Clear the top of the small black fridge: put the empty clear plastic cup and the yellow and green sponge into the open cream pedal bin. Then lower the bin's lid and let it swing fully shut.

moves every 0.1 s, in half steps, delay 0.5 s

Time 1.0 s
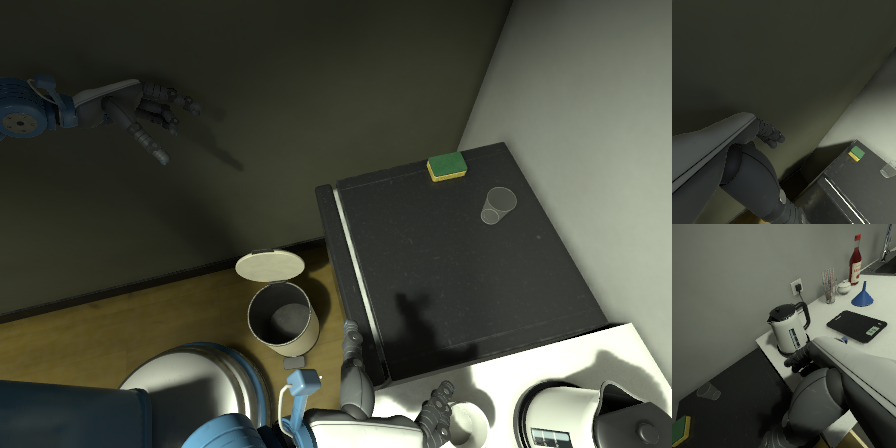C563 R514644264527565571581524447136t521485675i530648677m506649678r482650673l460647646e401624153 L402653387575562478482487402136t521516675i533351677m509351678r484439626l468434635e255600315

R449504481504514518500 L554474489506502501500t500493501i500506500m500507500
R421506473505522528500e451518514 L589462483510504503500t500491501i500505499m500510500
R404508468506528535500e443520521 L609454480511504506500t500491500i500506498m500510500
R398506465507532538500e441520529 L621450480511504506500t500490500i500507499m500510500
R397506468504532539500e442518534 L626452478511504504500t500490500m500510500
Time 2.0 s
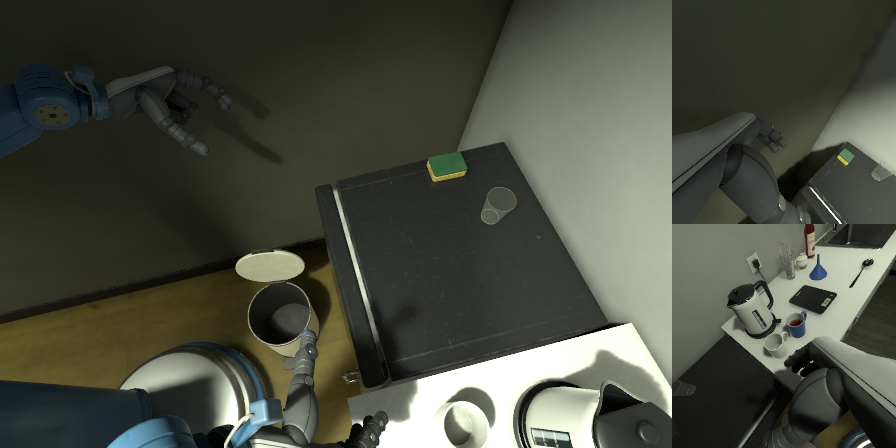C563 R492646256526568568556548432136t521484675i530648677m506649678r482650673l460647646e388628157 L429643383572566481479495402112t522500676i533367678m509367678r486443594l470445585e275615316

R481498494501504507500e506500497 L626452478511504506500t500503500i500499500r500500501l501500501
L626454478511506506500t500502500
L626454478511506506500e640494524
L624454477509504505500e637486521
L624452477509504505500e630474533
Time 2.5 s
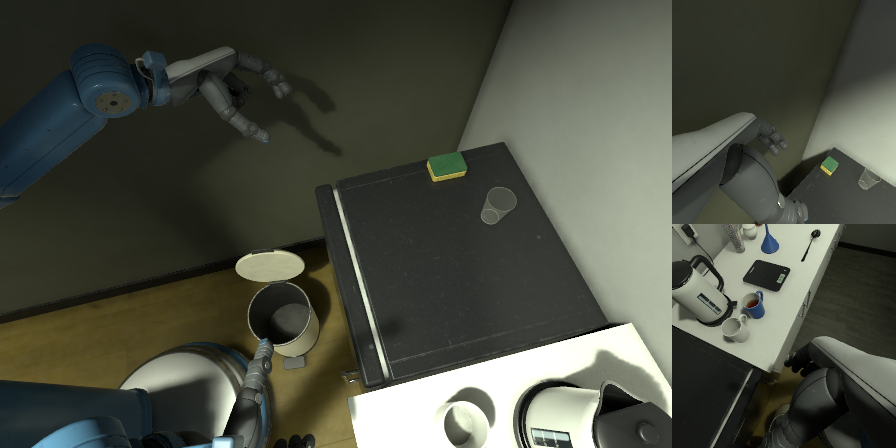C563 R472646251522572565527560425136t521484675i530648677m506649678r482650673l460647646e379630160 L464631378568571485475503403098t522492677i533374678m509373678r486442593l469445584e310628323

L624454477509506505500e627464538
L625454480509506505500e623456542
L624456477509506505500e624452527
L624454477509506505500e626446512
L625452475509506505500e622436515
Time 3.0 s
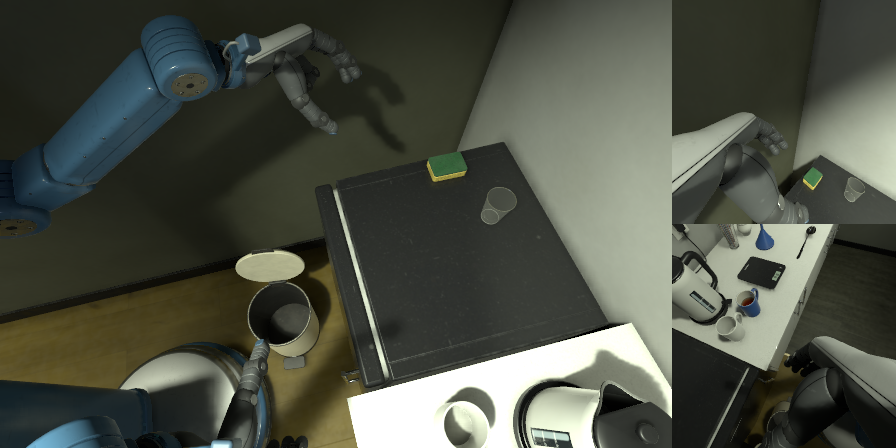C563 R471646250522573565525561424136t521484675i530648677m506649678r482650673l460647646e380630159 L502619372563577489470510405100t521494677i533373678m509373678r486443594l470445585e354626331

R497498496 L625452475507506504500e616424530
L621454480507508504500e610420520
R496498498 L615456481507508504500e605418503
L605460480506508501500e592414512
L590464481504506500500e579420509
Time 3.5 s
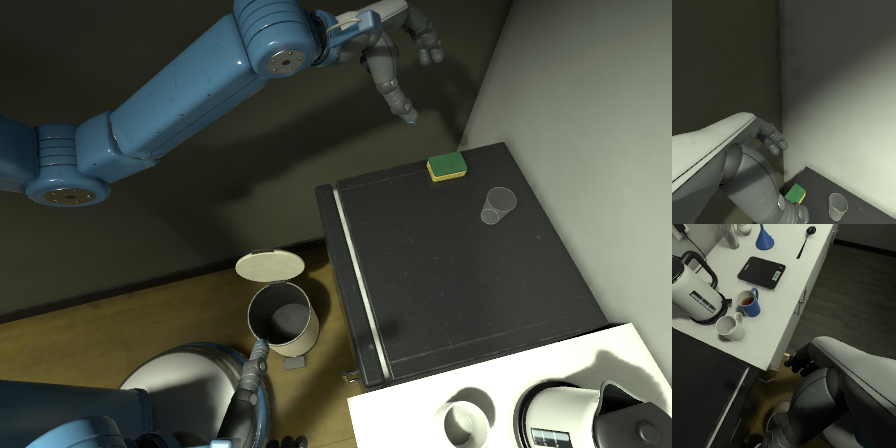C563 R471646251521573565525561424136t521484675i530648677m506649678r482650673l460647646e379630159 L536608367557582492464516408101t521494677i533373678m509373678r486443594l470445585e387612338

L571470487504504500500e564430503
L556476485503504499500e552438506
L534484491e534454509
L511494497498502499500
hold
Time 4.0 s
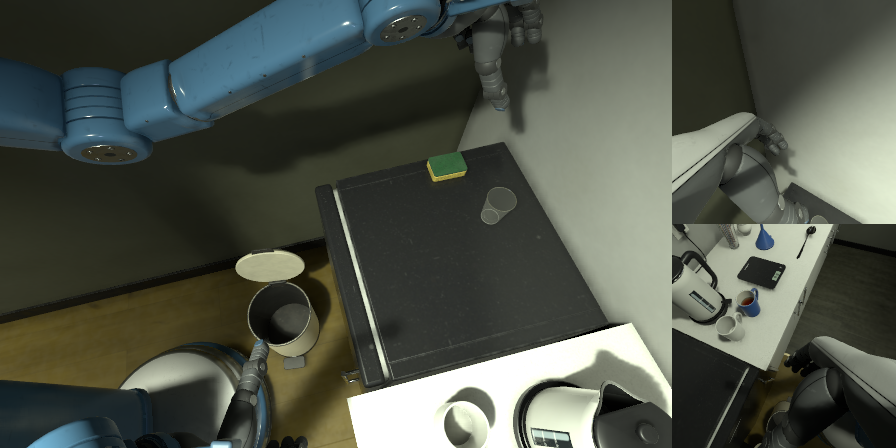C563 R471646250521573565525561424136t521484675i530648677m506649678r482650673l460647646e379630159 L564598363553585493457519412101t521494677i533373678m509373678r486443594l470445585e409595342

hold
L496500498
hold
L497498496
R497498496
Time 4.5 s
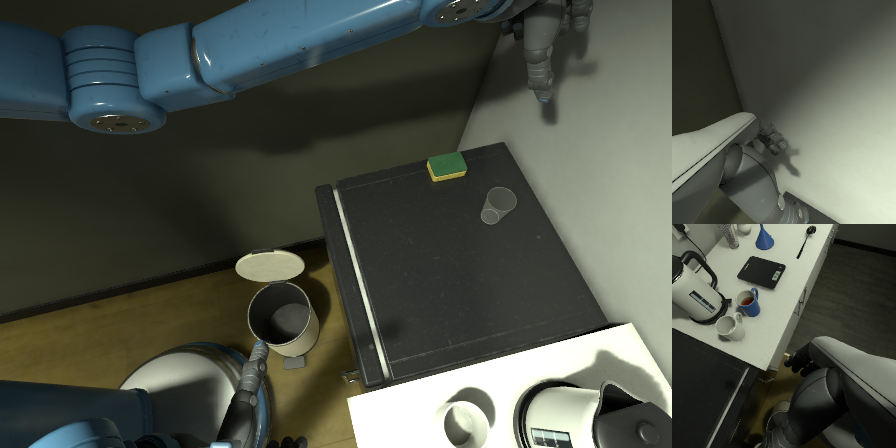C563 R470646250521573565525561425136t521484675i530648677m506649678r482650673l460647646e379630159 L575593361551585493455520413101t521494677i533373678m509373678r486443594l470445585e420581344

hold
L497496496
hold
hold
L496498498
R498502499 L496502498
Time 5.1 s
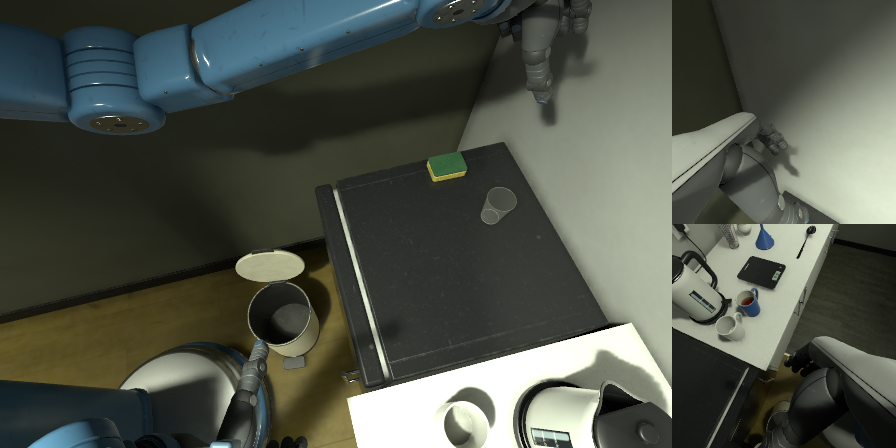C563 R470646250521573565525561425136t521484675i530648677m506649678r482650673l460647646e379630159 L575594361552585493455520413101t521494677i533373678m509373678r486443594l470445585e420582344

R498510499e509512505 L496508498e506506497
R496518498e509522505 L496516498e506516497
R496526498e509530505 L496524498e506524497
R498530499e509534505 L498530499e506528497
R498538499e509540505 L498538499e506534497
R498546499e504544505 L498544499e506538494
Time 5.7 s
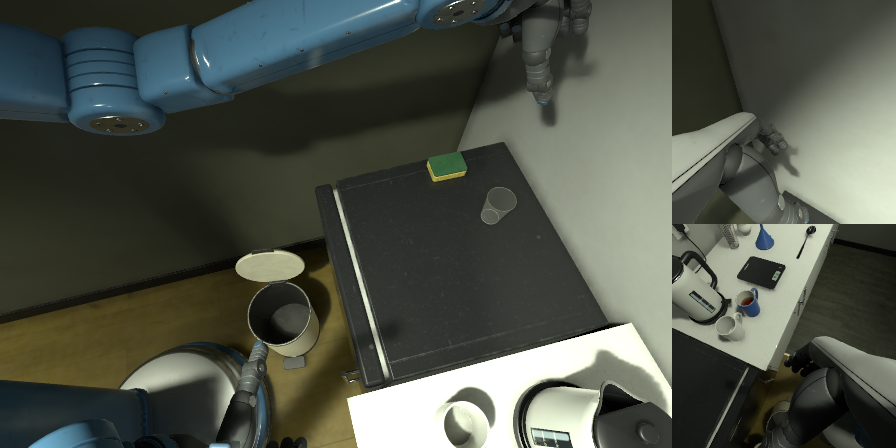C563 R470646250521573565525561425136t521484675i530648677m506649678r482650673l460647646e379630159 L575594361552585493455520413101t521494677i533373678m509373678r486443594l470445585e420582344

R498552499e503544504 L496550498e506542494
R499552497e503544504 L496550498e503542495
R497544496e505544503 L496544498e505538496
R496542498e507542504 L496540498e506538497
R498540499e508542507 L496540498e506536497
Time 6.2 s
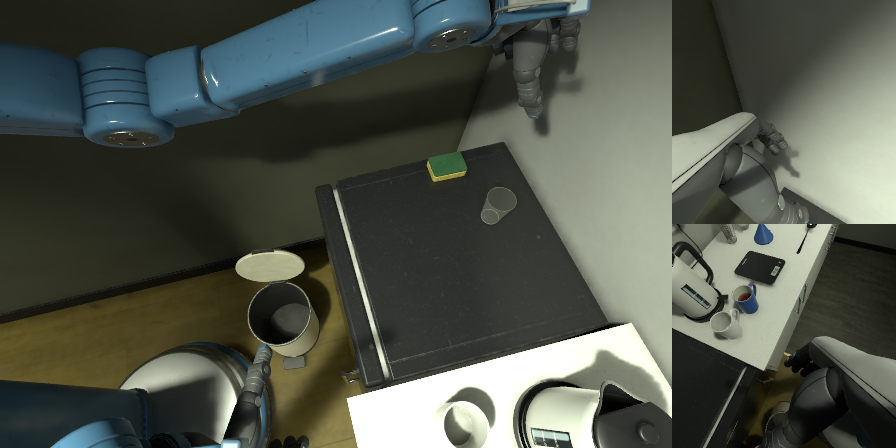C563 R470656250521573565525561425136t521484675i530648677m506649678r482650673l460647646e379641159 L575603361552585493455520413101t521494677i533373678m509373678r486443594l470445585e420593344

R498538499e508542507 L496536498e507536495
R498538499e509542505 L498536499e507536495
R498542499e507542504 L499540497e506536497
R498540499e507542504 L497540496e506536497
R498540499e506542506 L496538498e506536497
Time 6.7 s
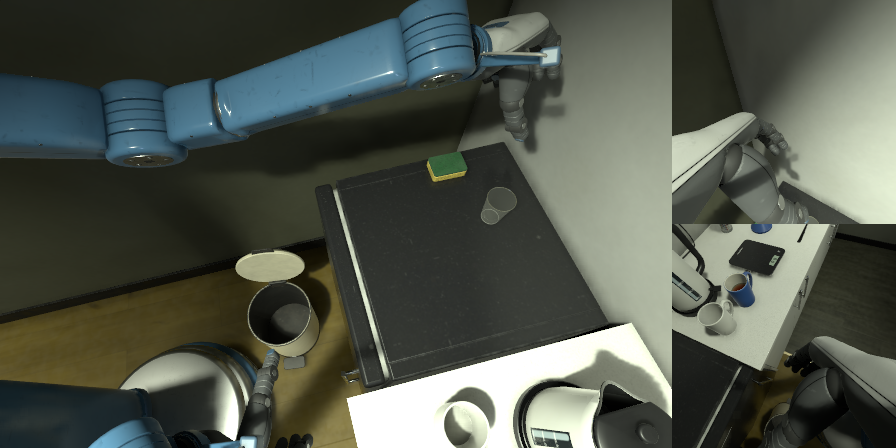C563 R470668250521573565525561425136t521484675i530648677m506649678r482650673l460647646e378650158 L575616361552585493455520413101t521494677i533373678m509373678r486443594l470445585e420603344

R498540499e506542506 L496538498e506536497
R498540499e507542504 L498538499e506536497
R498540499e507542504 L498540499e507536495
R498540499e507542504 L498538499e506536497
R496542498e505542503 L496540498e505538496
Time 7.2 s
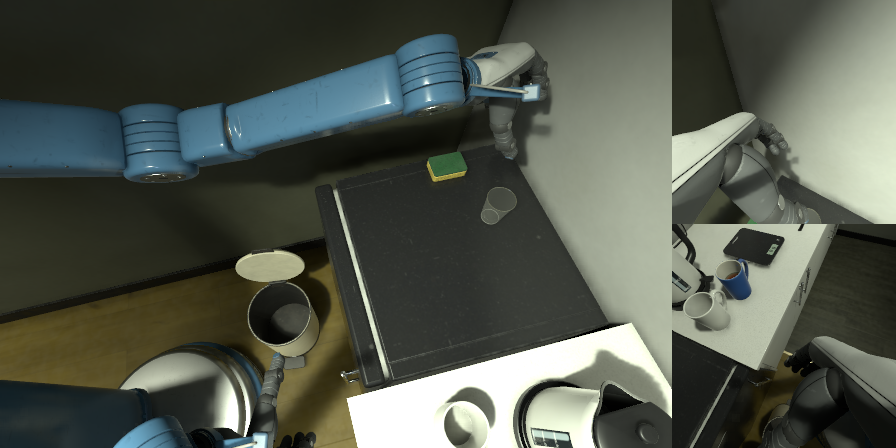C563 R470680250521573565525561425136t521484675i530648677m506649678r482650673l460647646e378664158 L575628361552585493455520413101t521494677i533373678m509373678r486443594l470445585e420616344

R496540498e507542504 L496538498e506538497
R499542497e506542506 L496540498e505538496
R499540497e506542506 L498538499e506536497
R498540499e507542504 L498540499e506536497
R498540499e507542504 L498540499e506538497
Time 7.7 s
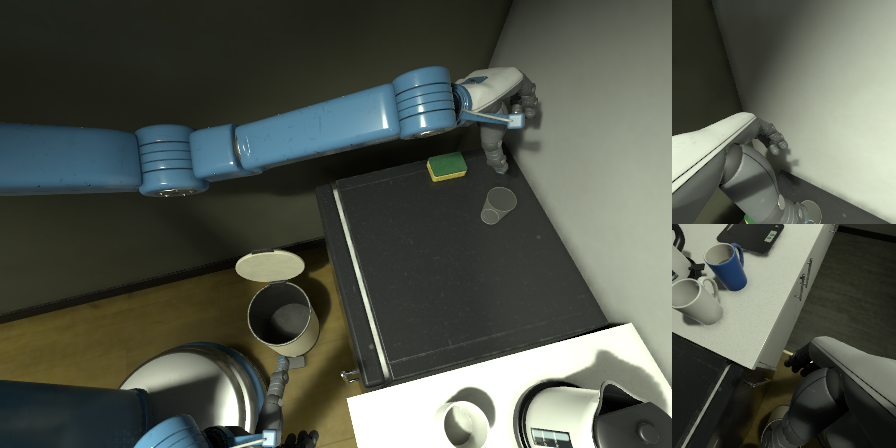C563 R470692250521573565525561425136t521484675i530648677m506649678r482650673l460647646e378675158 L575639361552585493455520413101t521494677i533373678m509373678r486443594l470445585e420627344

R498542499e506542506 L496540498e505538496
R498540499e506542506 L496538498e505538496
R498538499e507542504 L496536498e506536497
R498538499e507542504 L498538499e506536497
R498540499e507542504 L498538499e506536497
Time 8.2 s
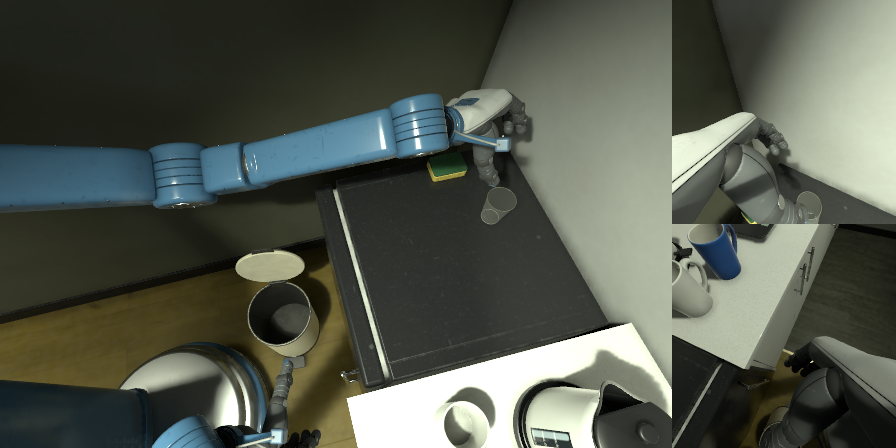C563 R470702250521573565525561425136t521484675i530648677m506649678r482650673l460647646e378684158 L575650361552585493455520413101t521494677i533373678m509373678r486443594l470445585e420637344

R498542499e505542503 L499540497e506538497
R498540499e507542504 L497538496e506538497
R498540499e504542505 L496540498e505538496
R498538499e506542506 L498538499e505536496
R498534499e509542505 L498532499e506534497
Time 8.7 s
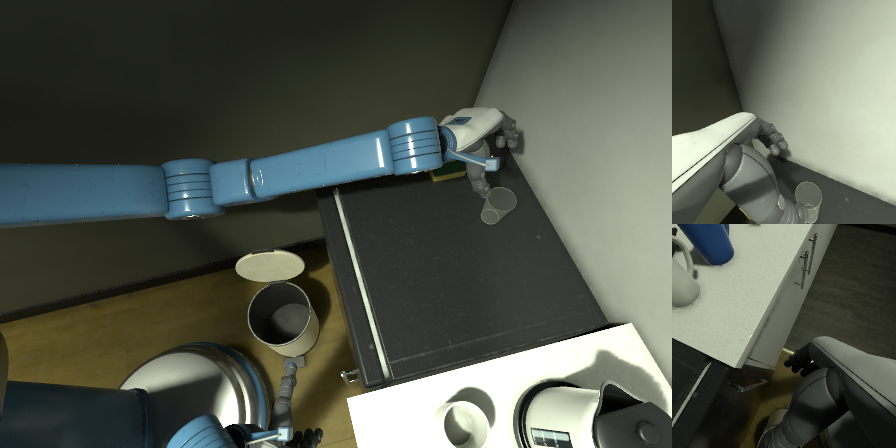C563 R470714250521573565525561425136t521484675i530648677m506649678r482650673l460647646e379698159 L575662361552585493455520413101t521494677i533373678m509373678r486443594l470445585e420650344

R498526499e511540506 L498524499e507532499
R499518497e509528505 L496516498e505520498
R498510499e507512504 L496508498e505508498
hold
hold
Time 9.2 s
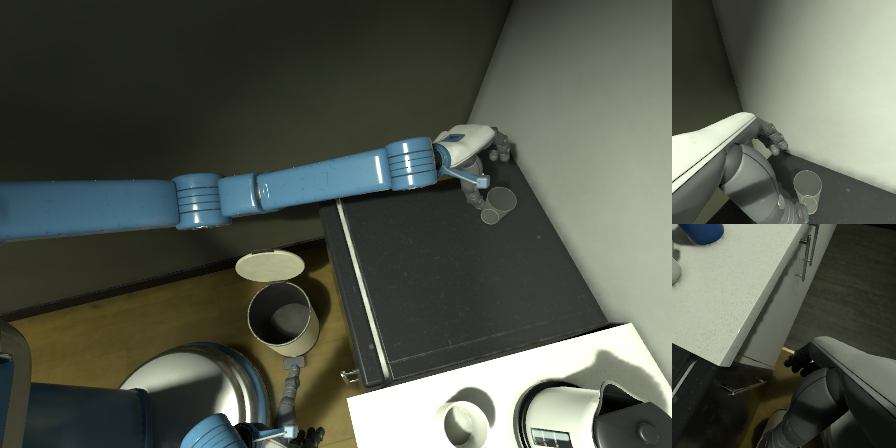C563 R470726250521573565525561425136t521484675i530648677m506649678r482650673l460647646e379709159 L575673361552585493455520413101t521494677i533373678m509373678r486443594l470445585e420661344

hold
L514524503
L531550506
R499500497 L538564501
L536562497501498498500
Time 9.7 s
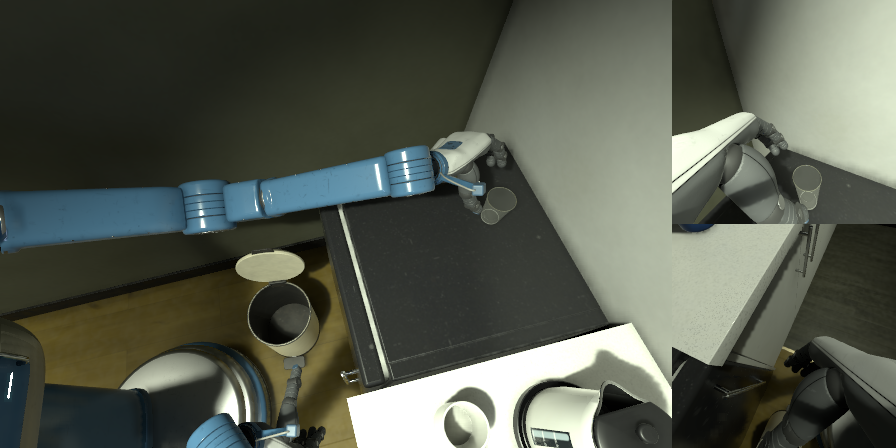C563 R470729250521572565525561425136t521484675i530648677m506649678r482650673l460647646e379713159 L575677361552585493455520413101t521494677i533373678m509373678r486443594l470445585e420665344

L532556495
L525550496
L520538497
L514526496
L505512498
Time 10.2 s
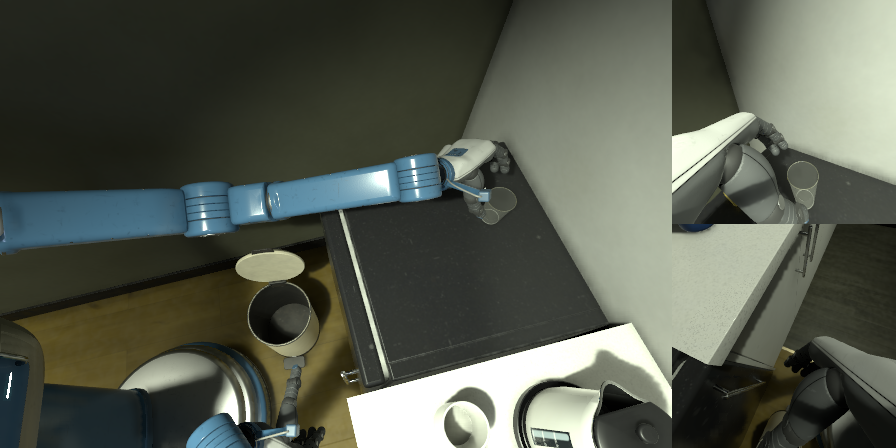C563 R470729250521573565525561424136t521484675i530648677m506649678r482650673l460647646e379713159 L580686362551585492454519413101t521494677i533373678m509373678r486443594l470445585e423663341

L499504497
hold
L496496498t500499500i500501500m500502500
Lt500496500i500504500m500505500
Lm500505500
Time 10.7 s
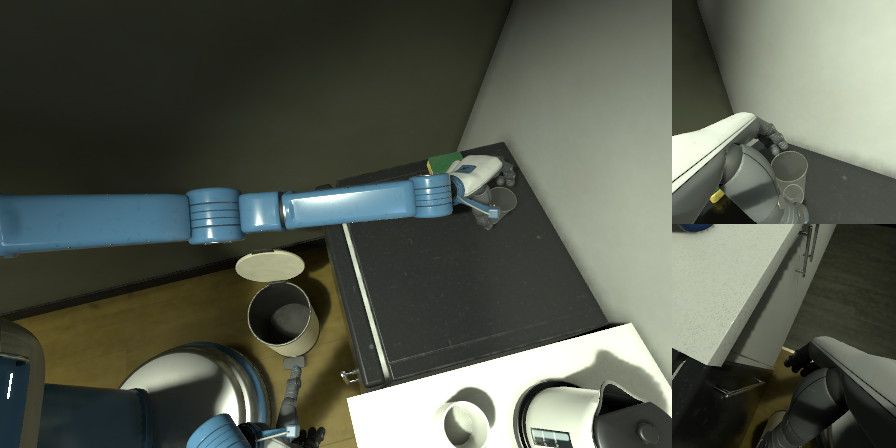C563 R470729250521573565525561425136t521484675i530648677m506649678r482650673l460647646e379713159 L588698361552585493455520413101t521494677i533373678m509373678r486443594l470445585e428659335

Lt500496500i500504500m500505500
Lt500496500i500504500m500505500
Lt500496500i500504500m500505500
Lt500496500i500504500m500505500
Lt500496500i500505500m500505500
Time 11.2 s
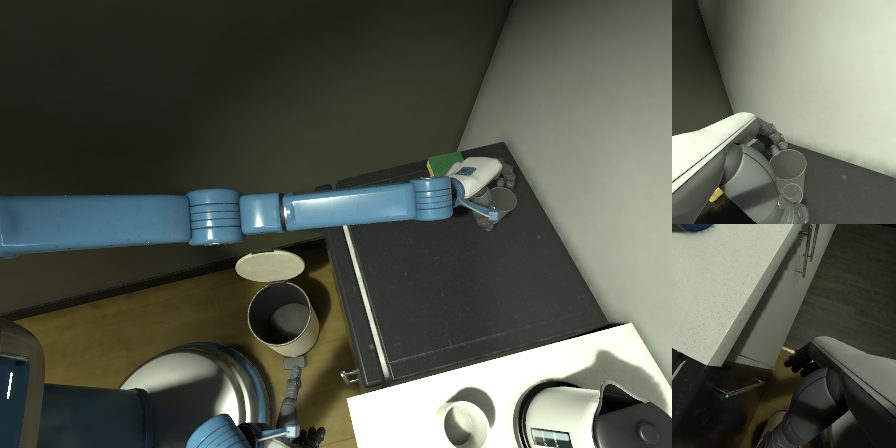C563 R470729250521573565525561425136t521484675i530648677m506649678r482650673l460647646e379713159 L588699361552585493456520413097t522493677i533374678m509375678r486443594l470445585e429659335

Lt500496500i500505500m500505500
Lt500496500i500505500m500505500
Lt500496500i500505500m500505500
Lt500496500i500505500m500505500
Lt500496500i500505500m500505500
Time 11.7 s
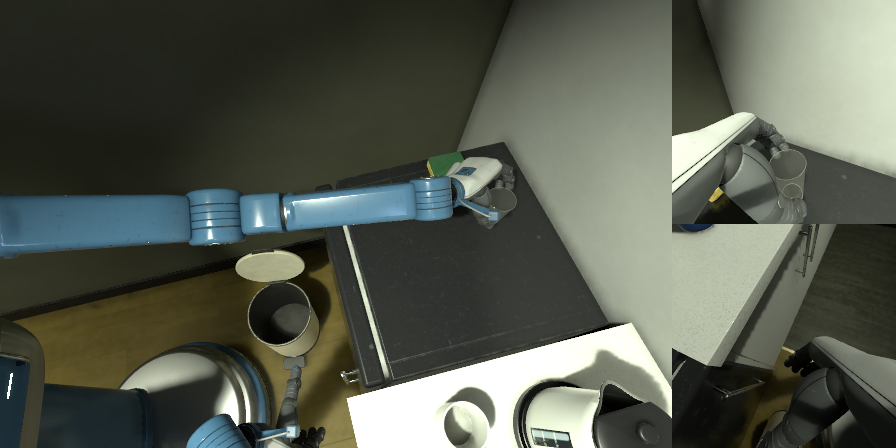C563 R470729250521573565525561425136t521484675i530648677m506649678r482650673l460647646e379713159 L588699361552585493456520413082t522486677i533381678m509384678r486443594l470445585e429659335

Lt500496500i500505500m500505500
Lt500496500i500505500m500505500
Lt500495500i500505500m500505500
Lt499500500i500501500m500505500
Lm500505500
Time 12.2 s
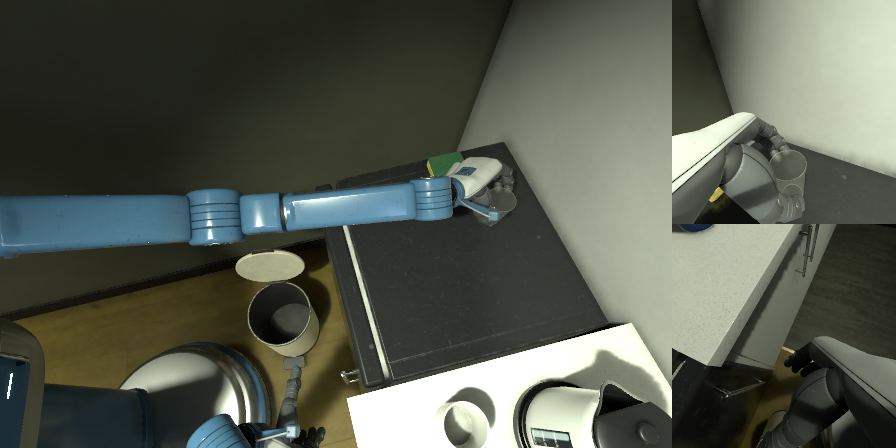C563 R470729250521573565525561425136t521484675i530648677m506649678r482650673l460647646e379713159 L588699361552585493456520413069t522481677i533389678m509391678r486443594l470445585e429659335

Lt500496499i500502499m500501499
Lt501492499i500504499m500500499r500500497l500499497
L496492498r500500496l501500496
L495472497m500502500r500500496l501500496
L490450497r500500496l501499496
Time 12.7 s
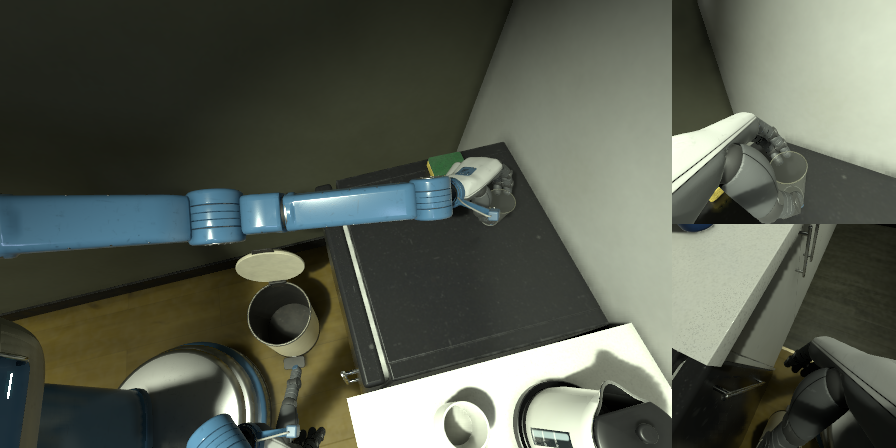C563 R470729250521573565525561425136t521484675i530648677m506649678r482650673l460647646e379713159 L588699361552585493456520413060t521478677i533394678m509399678r486443594l470445585e429659335

L480434496r500500496l500499497
L469432494r500499496l500499497e488504521
L461438492e485510524
L462448490e486510517
L476470494r499499498l500499499
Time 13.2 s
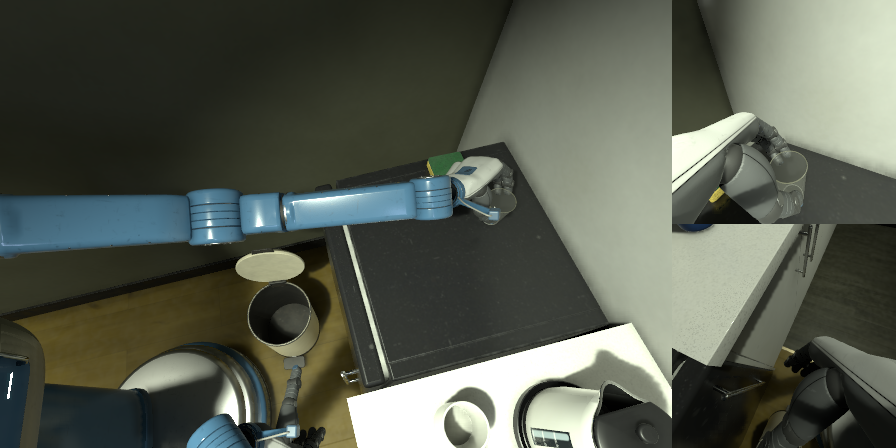C563 R470729250521573565525561425136t521484675i530648677m506649678r482650673l460647646e379713159 L588696361552585493456520413057t522475676i534395678m509400678r486443589l470444580e428659335

hold
L498498499
hold
L492494498
L462490490502500501500
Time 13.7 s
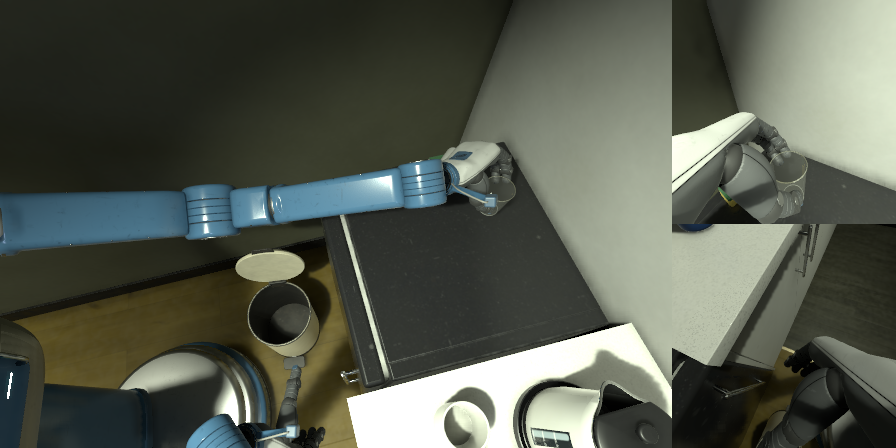C563 R470729250521572565525561425136t521484675i530648677m506649678r482650673l460647646e379713159 L579680359553585494456521413056t522475676i534395678m509400678r486442585l470443577e423663341

L426484482504498502500
L397480475504496500500
L381480471504494502500e433560522
L376486468503496504500e430554523
L375490470504496505500e432550520
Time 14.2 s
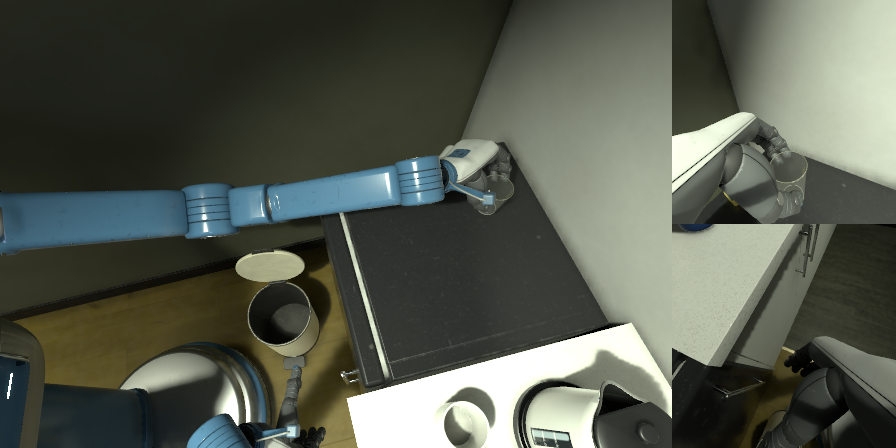C563 R470729250521573565525561425136t521484675i530648677m506649678r482650673l460647646e379713159 L578680358552585493456520413056t522475676i534395678m509400678r485441584l469442576e421665341

L373496469503496506500e432546515
L371500468503498506500e431544514
L373502469503498506500e429540513
L373508469503498506500e429536513
L373514469503498506500e425534511
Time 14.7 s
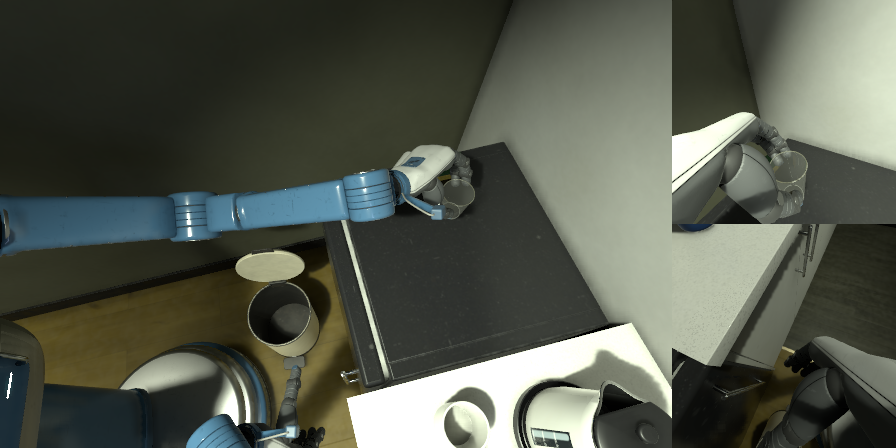C563 R470729250521572566525561425136t521484675i530648677m506649678r482650673l460647646e379713159 L553676353553585498459524412056t522475676i534396678m509400678r485441584l469442576e406679346

L374522467504498509500e422532509
L376530468504500509500e417530509
L378536469504500509500e413528509
L379546470e407526508
L384552470503500506500e400522507
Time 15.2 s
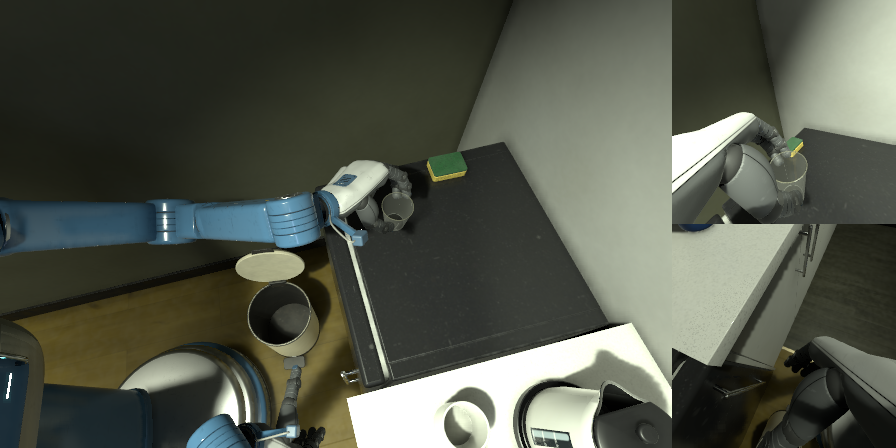C563 R470729250521572566525561425136t521484675i530648677m506649678r482650673l460647646e379713159 L516676344551586504462527411056t522475676i534396678m509400678r485441584l469442576e380693351

L388564471505502507500e396516507
L394572469505502507500e392510505
L401582473503502506500e390504506
L407590474503502506500e391498507
L417598477503504506500e397492505
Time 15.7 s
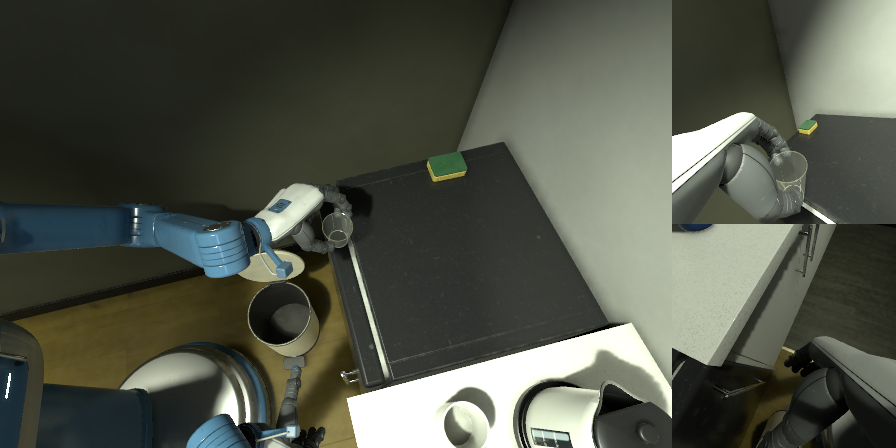C563 R470729250521572566525561425136t521484675i530648677m506649678r482650673l460647646e379713159 L486684338548588507462528412056t522475676i534396678m509400678r485441584l469442576e360700353

L425604479503504506500e404488504
L431610480502504508500e417486502
L439612482502504508500e428486502
L447616485501504507500e441486499
L454618488501504507500e454488497
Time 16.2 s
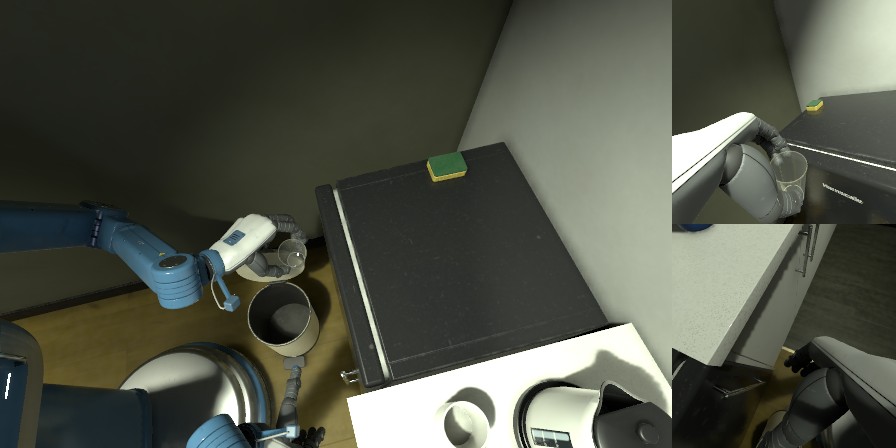C563 R470729250521572566525561425136t521484675i530648677m506649678r482650673l460647646e380713159 L457707330544589511459530414056t522475676i534396678m509400678r485441584l469442576e324701355

L459620491501506510500e465492497
L465622492501506510500e478498495
L471622495499506511500e489502494
L475622500498504512500e498504492
L480622503496504516500e509506491
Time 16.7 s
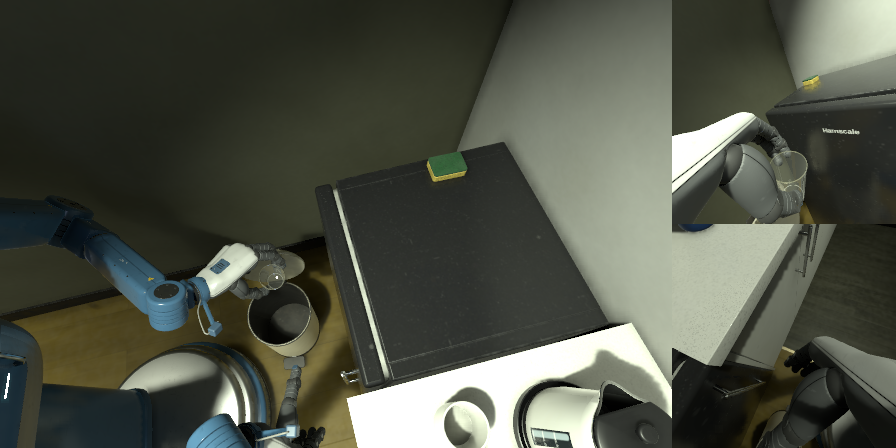C563 R470729250521573565525561425136t521484675i530648677m506649678r482650673l460647646e380713159 L441734327540591511455530416056t522475676i534396678m509400678r485441584l469442576e308698356

L484624505495504518500e517510489
L487624507497504519500e526514487
L491622509497504519500e531518485
L494616511496504516500e535518483
L495610509495504513500e536518481
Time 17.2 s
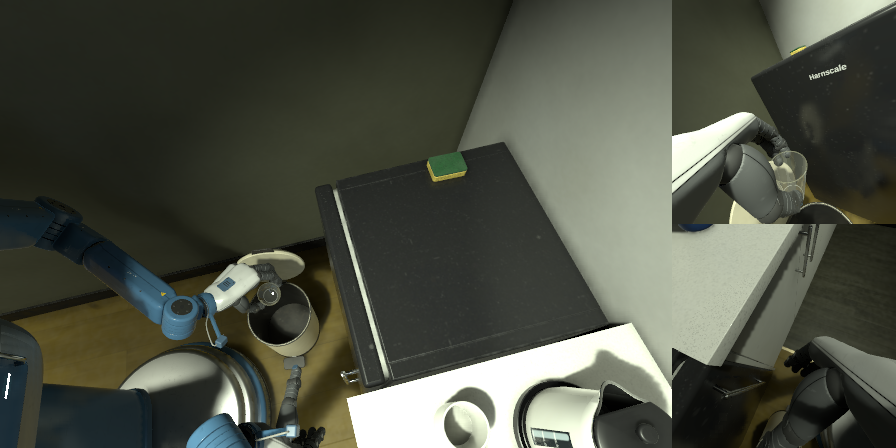C563 R470729250521573565525561425136t521484675i530648677m506649678r482650673l460647646e380713159 L432771325530595509447525419056t522475676i534396678m509400678r485441584l469442576e303698353

L499594506497502510500e538518477
L500582504498500508500e534518475
L501564503e529516477
L499550502501500503500
R498498499 L500526500
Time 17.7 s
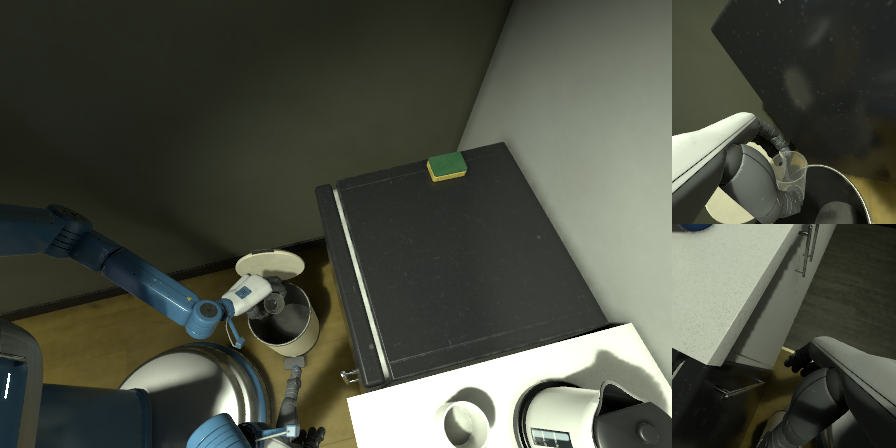C563 R470729250521573565525561424136t521484675i530648677m506649678r482650673l460647646e380713159 L429802327516599505442514420056t522475676i534396678m509400678r485441584l469442576e309702350

L498506499500500500500
hold
hold
hold
hold
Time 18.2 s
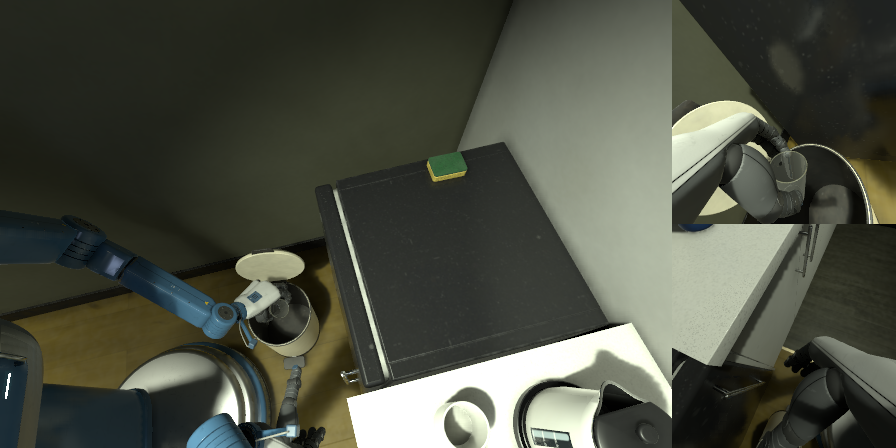C563 R470729250521573565525561424136t521484675i530648677m506649678r482650673l460647646e380713159 L428824328510599503440509420056t522475676i534396678m509400678r485441584l469442576e317706344

hold
L500498500
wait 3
L498528499
L496562500
L496584500e539518462
L497590501e550518459
L498592499500500500500
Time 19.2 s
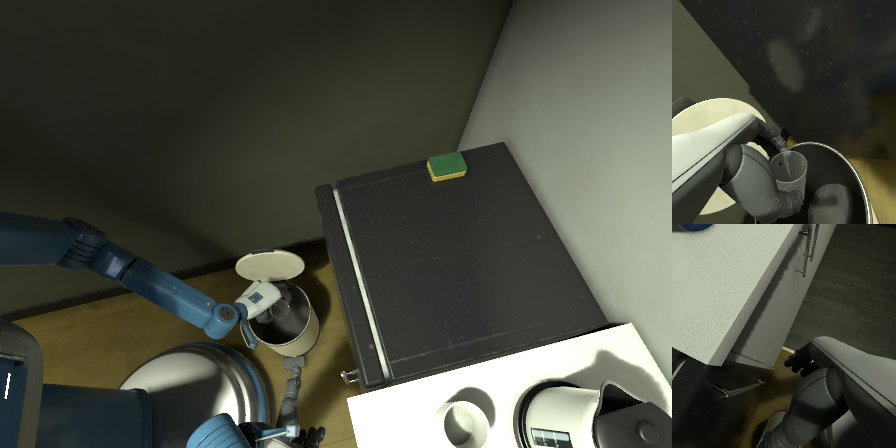C563 R470729250521573565525561425136t521484675i530648677m506649678r482650673l460647646e380713159 L428825328510599503440509420056t522475676i534396678m509400678r485441584l469442576e317706343

L496592498
L496586498
L498578499
L500564500
L498548499t501497500m500502499
